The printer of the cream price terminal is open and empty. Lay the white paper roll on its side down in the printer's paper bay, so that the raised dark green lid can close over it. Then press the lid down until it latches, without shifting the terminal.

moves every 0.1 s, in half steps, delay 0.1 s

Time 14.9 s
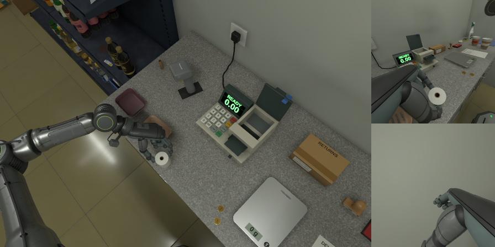C565 R568560284485486598599504516114t518487647i525624648m505625649r485625645l467623622e568649217 L457712316519587454405504468027t518475648i518414649m507446574r488450567l474450561e344665298

L562434547542504500500
L576452555543500502500
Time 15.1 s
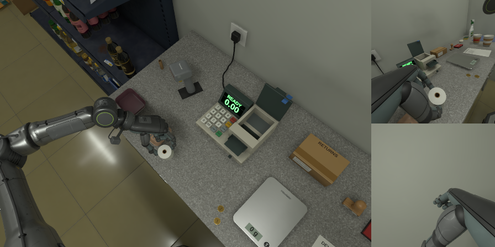C565 R568560284485486598599504516114t518487647i525624648m505625649r485625645l467623622e568649217 L461705320518592464405507470027t518475648i518414649m507446574r488449567l474450561e346659301

L586462559545496503500
L596468559544492504500
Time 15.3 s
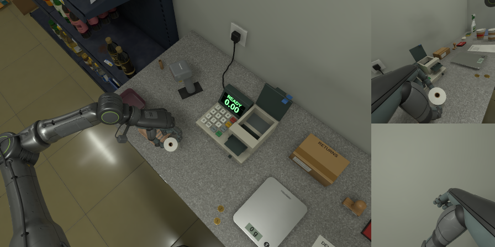C565 R568560284485486598599504516114t518487647i525624648m505625649r485625645l467623622e568649217 L468702326517596476405510472027t518475648i518414649m507446574r488449567l474450561e352664305

L604470558541490505500
L612472553538486505500
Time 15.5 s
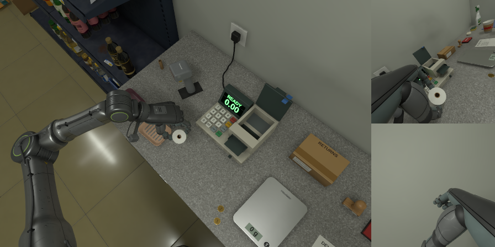C565 R568560285485486598599504516114t518487647i525624648m505625649r485625645l467623622e568649217 L476699332517598489405513471027t518475648i518414649m507446574r488449567l474450561e361674309

L617476550537484507500
L619480544534482507500
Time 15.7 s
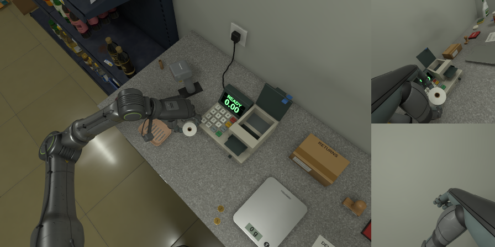C565 R568560285485486598599504515114t518487647i525624648m505625649r485625645l467623622e568649217 L485697337515599500406515469027t518475648i518414649m507446574r488449567l474450561e375685313

L621484541533480509500
L621488531529476508500
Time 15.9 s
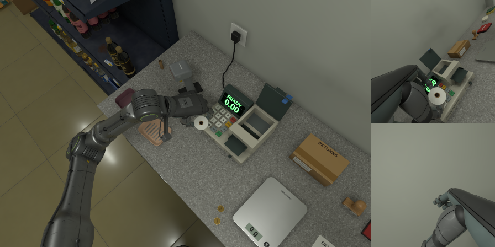C565 R568560285485486598599504515114t518487647i525624648m505625649r485625645l467623622e568648217 L496696342513599511408516465027t518475648i518414649m507446574r488449567l474450561e392694315

L622492522526476509500
L624496513526474509500
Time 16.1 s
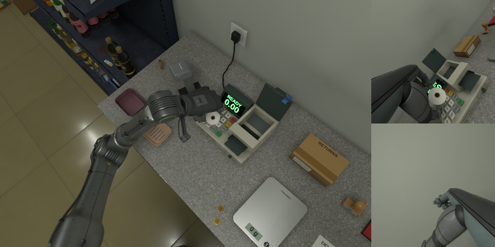C565 R568560285485486598599504516114t518487647i525624648m505625649r485625645l467623622e568648217 L506695345510598519410517460027t518475648i518414649m507446574r488449567l474450561e411701315

L624498506523472509500
L622504494523470509500
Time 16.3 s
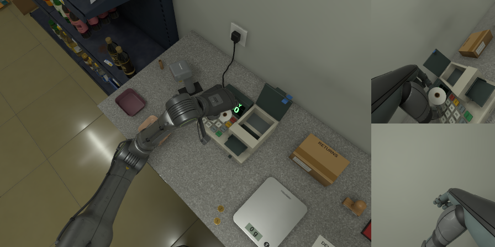C565 R568560285485486598599504516114t518487647i525624648m505625649r485625645l467623622e568648217 L517694347506596526413518454027t518475648i518414649m507446574r488449567l474450561e429706311

L621508483520468510500
L614514471519468508500
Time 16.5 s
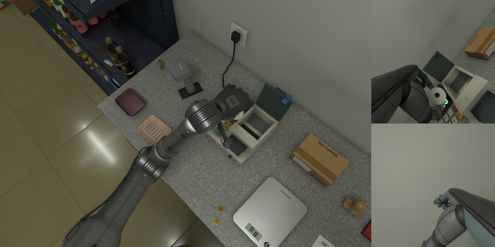C565 R568560284485486598599504516114t518487647i525624648m505625649r485625645l467623622e568648217 L527695348501595532417519448027t518475648i518414649m507446574r488449567l474450561e446710305

L607516461516468509500
L583514464514474508500
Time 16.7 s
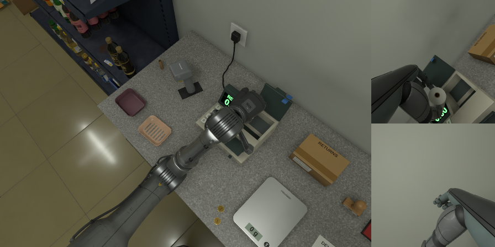C565 R568560284485486598599504516114t518487647i525624648m505625649r485625645l467623622e568648217 L537696346496593536422519440027t518475648i518414649m507446574r488449567l474450561e462712296

L558510470511482505500
L530506482
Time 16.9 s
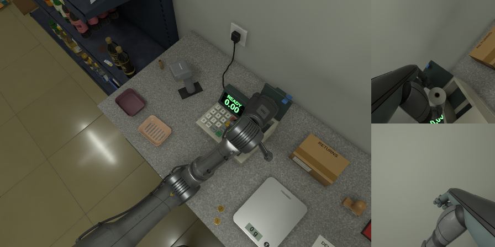C565 R568560284485486598599504516114t518487647i525624648m505625649r485625645l467623622e568648217 L544697343491592539427520435027t518475648i518414649m507446574r488449567l474450561e473713286

L514502491504496501500
L506500495
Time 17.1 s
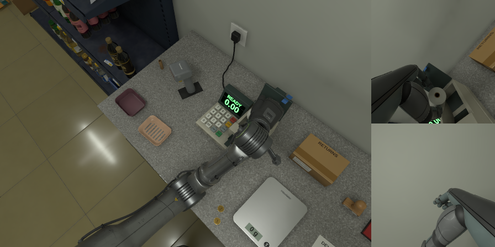C565 R568560284485486598599504516114t518487647i525624648m505625649r485625645l467623622e568648217 L546697341489591540428520434027t518475648i518414649m507446574r488449567l474450561e478713282

hold
L502500497502500501500
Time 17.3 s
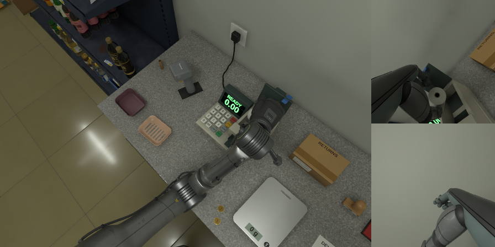C565 R568560284485486598599504516114t518487647i525624648m505625649r485625645l467623622e568648217 L547697341489591540428521433027t518475648i518414649m507446574r488449567l474450561e479713281

L501498496
hold
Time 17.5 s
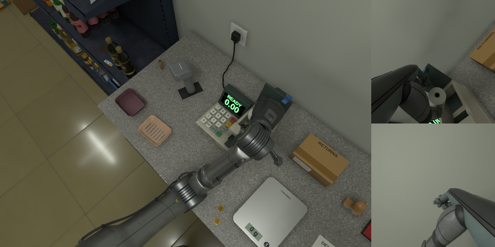C565 R568560284485486598599504516114t518487647i525624648m505625649r485625645l467623622e568648217 L547698341489591541428521433027t518475648i518414649m507446574r488449567l474450561e479714280

hold
hold
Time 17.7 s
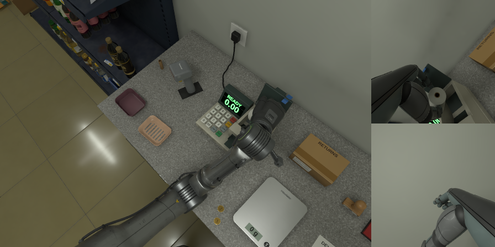C565 R568560284485486598599504516114t518487647i525624648m505625649r485625645l467623622e568648217 L547698341489591541428521433027t518475648i518414649m507446574r488449567l474450561e479714280

L498510499494500505500
L499524502488500513500
L502542504480500520500
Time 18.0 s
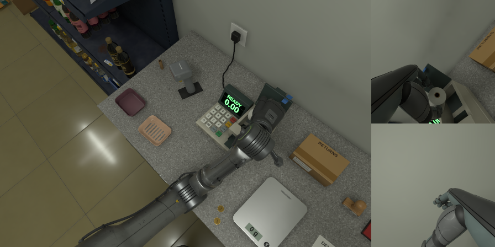C565 R568560284485486598599504516114t518487647i525624648m505625649r485625645l467623622e568648217 L547698341488591540428520433027t518475648i518414649m507446574r488449567l474450561e479714280

L502552504478500524500
L502554501482500519500
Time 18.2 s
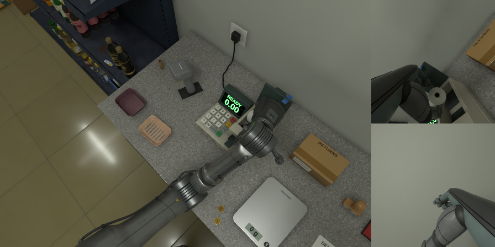C565 R568560284485486598599504516114t518487647i525624648m505625649r485625645l467623622e568648217 L547702341483592535427512432027t518475648i518414649m507446574r488449567l474450561e480712281

L500548500489500512500
L500538497
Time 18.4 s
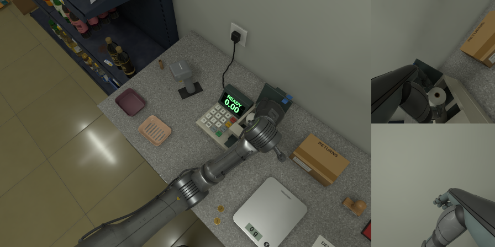C565 R568560284485486598599504516114t518487647i525624648m505625649r485625645l467623622e568648217 L547707342476593529427503432027t518475648i518414649m507446574r488449567l474450561e481710282

L498532496
L498522496
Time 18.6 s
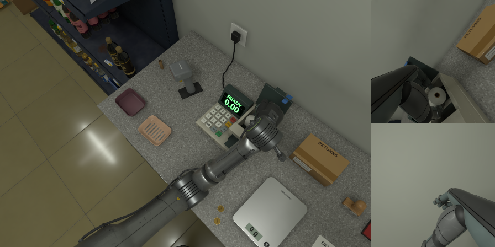C565 R568560284485486598599504516114t518487647i525624648m505625649r485625645l467623622e568648217 L547711342474593527427500432027t518475648i518414649m507446574r488449567l474450561e480711282

L500516497
hold
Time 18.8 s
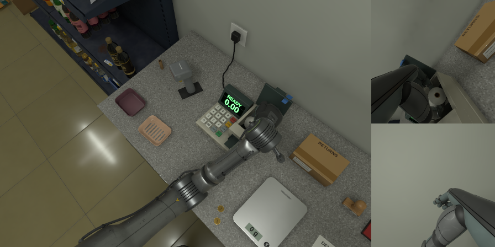C565 R568560284485486598599504516114t518487647i525624648m505625649r485625645l467623622e568648217 L547713342474593527427500432027t518475648i518414649m507446574r488449567l474450561e480713281

hold
hold
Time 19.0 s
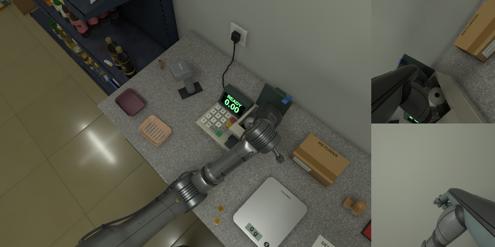C565 R568560284485486598599504516114t518487647i525624648m505625649r485625645l467623622e568648217 L547715342474593528427500432027t518475648i518414649m507446574r488449567l474450561e479713280

hold
Lt501490499i501509499
Lt500501500i500501500
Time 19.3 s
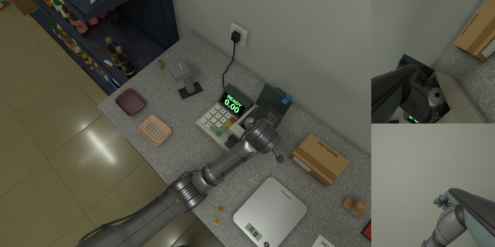C565 R568560284485486598599504516114t518487647i525624648m505625649r485625645l467623622e568648217 L547715342474593528427500432027t518475648i518414649m507446574r488449567l474450561e479713280

L500496497i500499500
hold
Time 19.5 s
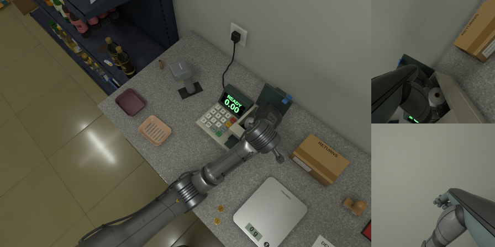C565 R568560284485486598599504516114t518487647i525624648m505625649r485625645l467623622e568648217 L547715342474593528427500432029t518476648i518413649m507446574r488449567l474450561e479713280

Lt500500499i500499500
Lt500501500
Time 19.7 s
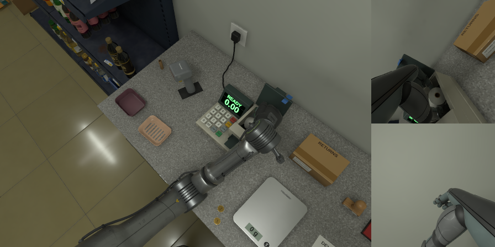C565 R568560284485486598599504516114t518487647i525624648m505625649r485625645l467623622e568648217 L547715342474593528427500432030t518477648i518412649m507446574r488449567l474450561e479713280

Lt500502500i500498500
hold
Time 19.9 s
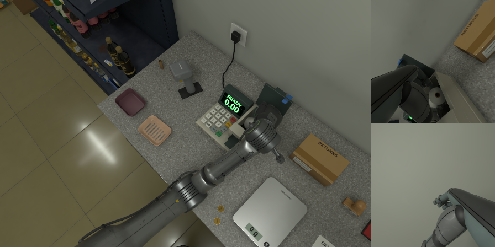C565 R568560284485486598599504516114t518487647i525624648m505625649r485625645l467623622e568648217 L547714342474593528427500432031t518477647i518412649m507446574r488449567l474450561e479713280

Lt500502500m500501503r500501502l500501502
hold
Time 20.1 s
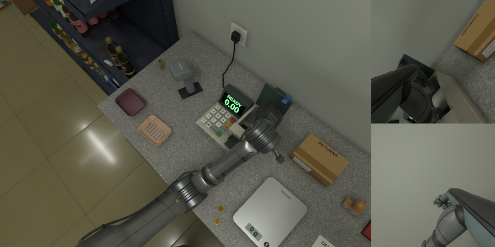C565 R568560284485486598599504516114t518487647i525624648m505625649r485625645l467623622e568648217 L547714342474593528427500432032t518478648i518410649m507446574r488449567l474450561e479713280

L498496496t500502500
L498494496m500500501r500500501
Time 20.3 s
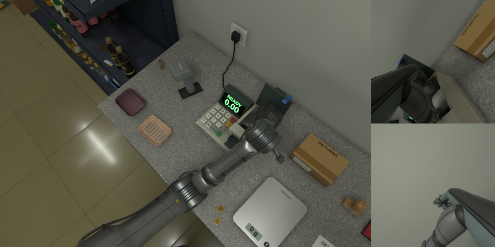C565 R568560284485486598599504516114t518487647i525624648m505625649r485625645l467623622e568648217 L547714342474593528427500432032t518478647i518410649m507447577r488450569l474451562e479713280

L498490496
L500488497t500502500
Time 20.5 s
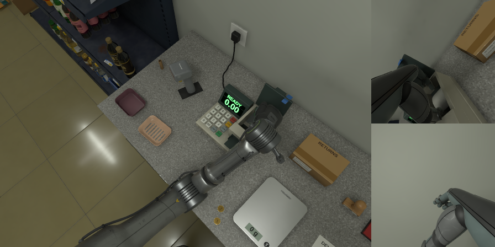C565 R568560284485486598599504516114t518487647i525624648m505625649r485625645l467623622e568648217 L547714341474593528427500432033t518479647i518410649m507447577r488450569l474451563e479713280

L500488497m500500503r500501502l501500502
Li500499500m500501506r500502505l501502504
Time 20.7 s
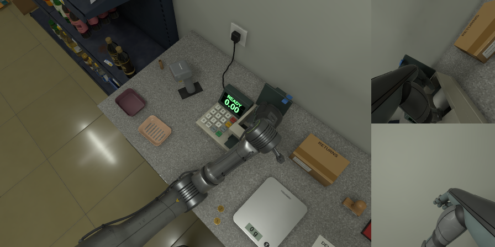C565 R568560284485486598599504516114t518487647i525624648m505625649r485625645l467623622e568648217 L547713341474593528427500432034t518480647i518410649m507447578r488450569l474451563e480713281

Lm500500507r500501505l500500504
L500496497m500500507r500501505l500500503
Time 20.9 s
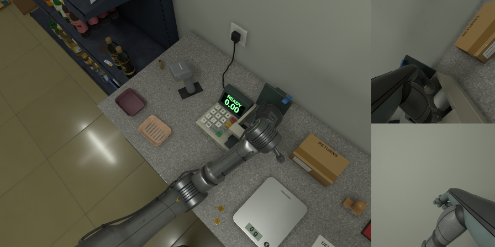C565 R568560284485486598599504516114t518487647i525624648m505625649r485625645l467623622e568648217 L547713341474593528427500432034t518480647i518410649m507448582r488452573l474452566e480712281

Lm500500505r500501503l500500502
Lr500500502l500500502
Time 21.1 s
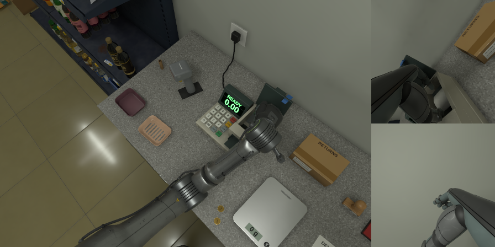C565 R568560284485486598599504516114t518487647i525624648m505625649r485625645l467623622e568648217 L547713341474593528427500432034t518480647i518409649m507448586r488452575l474452567e480712281

L500492497r500500503
L498482499500500497500l501500502
L497466500499500494500t500499500i500501500l501501502
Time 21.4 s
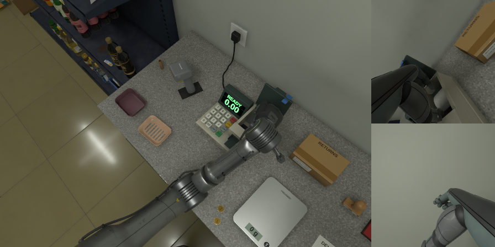C565 R568560284485486598599504516114t518487647i525624648m505625649r485625645l467623622e568648217 L547713341474593528427500432034t518481647i518409649m507448588r488452577l474452569e480712281

L495448504499500492500t500494500i500505500m500500499r500500499l501501501
L491436509499502487500t500497500i500502500m500500501r499500500l500501501
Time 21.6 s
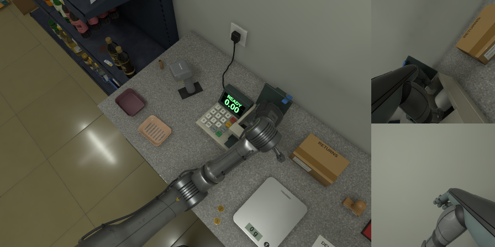C565 R568560284485486598599504516114t518487647i525624648m505625649r485625645l467623622e568648217 L547711342476593527427501432034t518480647i518409649m507448588r488452579l474452570e480711282

L489434515497502483500i500502500r500500499
L488438521496502478500t501493499i501507499m500500499r500500498l500500499
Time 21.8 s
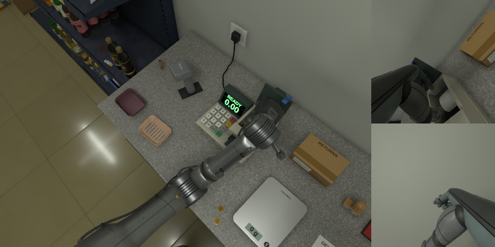C565 R568560284485486598599504516114t518487647i525624648m505625649r485625645l467623622e568648217 L547705342479594527427503432029t518477648i518412649m507448587r488452578l475453570e479709285

L484440526495502476500t500499500i500503500m500500501r501500500l501500500
L484440526496504475500t500497501i500503501m500500501r500500501
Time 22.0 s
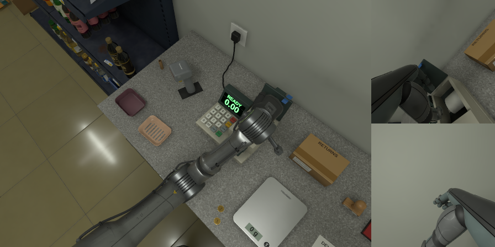C565 R568560284485486598599504516114t518487647i525624648m505625649r485625645l467623622e568648217 L546700344484595526426507433028t518476647i518413649m507448588r488452578l474453571e477707289

L484440526498504476500t499499501i499501501m500500501
L486440527498504476500t500497500i500504500
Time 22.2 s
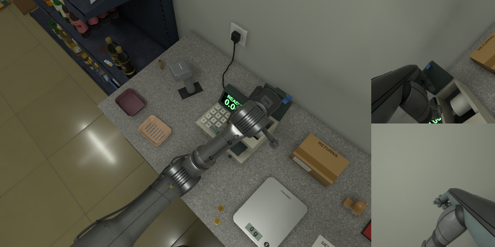C565 R568560284485486598599504516114t518487647i525624648m505625649r485625645l467623622e568648217 L545695347492596525426511433025t518474647i518415649m507449588r489452578l475453570e474705294

L486440527498502476500t500495500i500504500
L491442530496502475500t500495500i500505500
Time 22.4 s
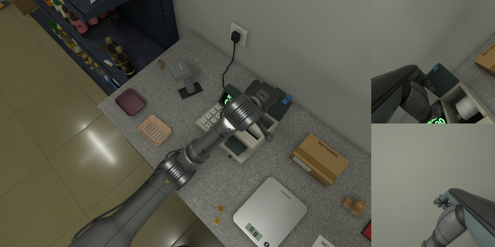C565 R568560284485486598599504516114t518487647i525624648m505625649r485625645l467623622e568648217 L544690349499597525427516434023t518473648i518417649m507448588r488452579l475453571e470702298

L501446533497502473500
L517454542497504473500t500497499i500505499
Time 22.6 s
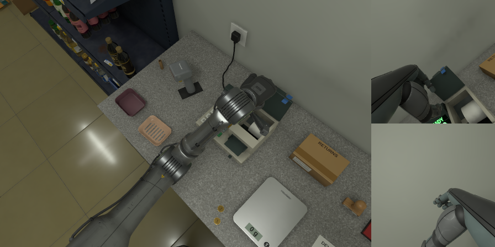C565 R568560284485486598599504516114t518487647i525624648m505625649r485625645l467623622e568648217 L544686352506597523427520434018t518470648i518419650m507448588r488452579l475453571e466700303

L535466547498504476500t501492498i501510497m500500497r500499497l500500498
L545480550497502480500t500499500i499500500m500499500r500499500l500501500
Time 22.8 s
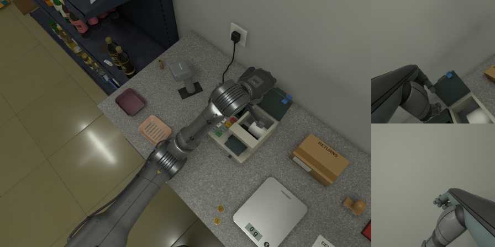C565 R568560284485486598599504516114t518487647i525624648m505625649r485625645l467623622e568648217 L545681355514597522429525435015t518468648i518421649m507448588r488452579l475453571e463697306

L549498545i499497501m500500501r500500501l500500501
L539514535500500493500t499504501
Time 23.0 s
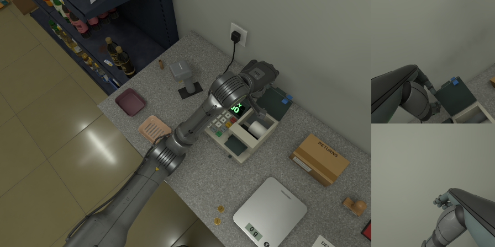C565 R568560285485486598599504516114t518487647i525624648m505625649r485625645l467623622e568648217 L549679360520596521430528435008t519464647i519427648m508448587r488452577l475453570e463694308

L525528520
L510540507
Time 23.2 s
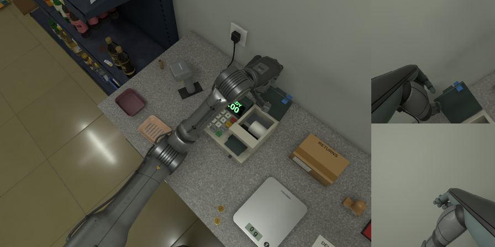C565 R568560285485486598599504516114t518487647i525624648m505625649r485625645l467623622e568648217 L553680364522596520430529435014t518466648i518422649m508448588r488452579l475454571e465692308

L501546498
L497542493
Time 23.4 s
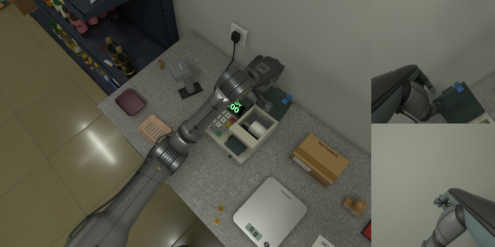C565 R568560284485486598599504516114t518487647i525624648m505625649r485625645l467623622e568648217 L554683365522595520430530435015t518467648i518421649m508448589r488452579l475453571e465693307

L497532493
L497520493
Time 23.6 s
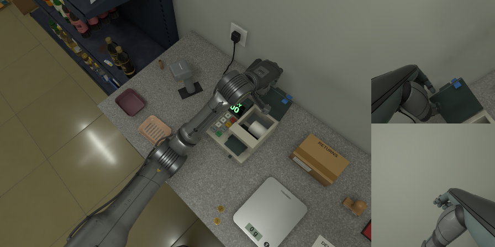C565 R568560285485486598599504516114t518487647i525624648m505625649r485625645l467623622e568648217 L554687365523595520430530435015t518467648i518421649m508448589r488452579l475453571e464696306

hold
hold
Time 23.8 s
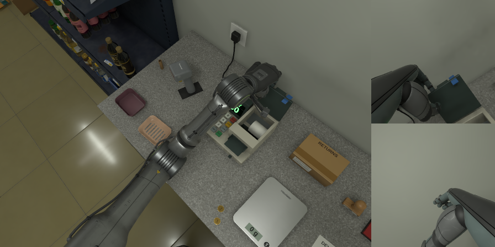C565 R568560284485486598599504516114t518487647i525624648m505625649r485625645l467623622e568648217 L554690365523595520430531435015t518467648i518421649m508448589r488452579l475453571e463698305

L500498497
hold
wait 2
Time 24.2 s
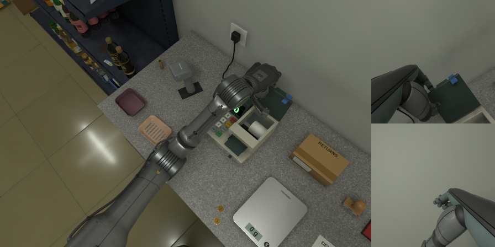C565 R568560284485486598599504516114t518487647i525624648m505625649r485625645l467623622e568648217 L554690365523595521431531435015t518467648i518421649m508448589r488452579l475453571e463698305

L489496487502502494500
L479494478504502488500
L461496465502504480500
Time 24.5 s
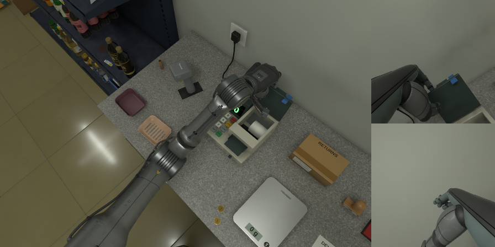C565 R568560284485486598599504516114t518487647i525624648m505625649r485625645l467623622e568648217 L554690364523595521431531435015t518467648i518421649m508448589r488452579l475453571e463699305

L451498455503508472500
L445508450503510468500
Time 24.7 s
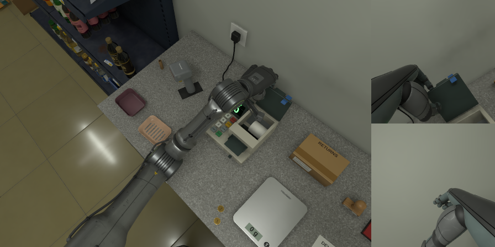C565 R568560284485486598599504516114t518487647i525624648m505625649r485625645l467623622e568648217 L551690362529593522432536436015t518467648i518421650m508448589r488452579l475453571e458703305

L443518449505512466500
L446528451505512466500
